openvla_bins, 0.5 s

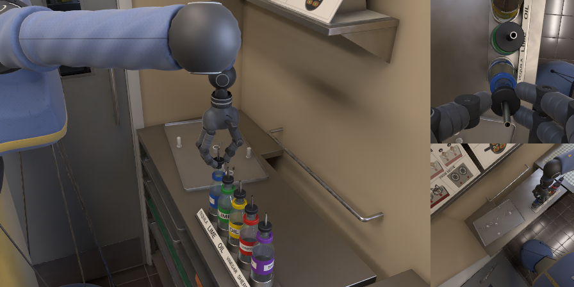R 14 44 1284, -2 87 49, -92 17 -34, 23, tips 0 -23 176, 15 23 177, -15 23 178. Base. Camera 919, 0 -86 -50

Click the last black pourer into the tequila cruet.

128 137 133 128 128 128 14 128 128 128 128 128 128 128 128 128 128 128 128
